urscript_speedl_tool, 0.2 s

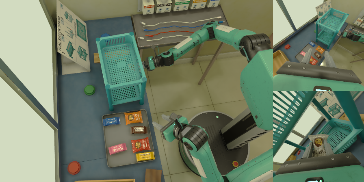R 26 1269 769, -95 26 -15, 4 60 80, 37. L 130 989 330, -52 66 54, 77 9 64, 45. Base. Camera 1433, 3 90 43, 100 -3 0

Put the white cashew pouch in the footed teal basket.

speedl(in_tool([0.026, 0.000, 0.207, 0.00, 0.08, 0.25]), a=5) # right
rq_move(169) # right
speedl(in_tool([0.000, 0.001, -0.001, 0.00, 0.00, 0.00]), a=5) # left
rq_move(151) # left
set_base([0.000, 0.000, 0.00])
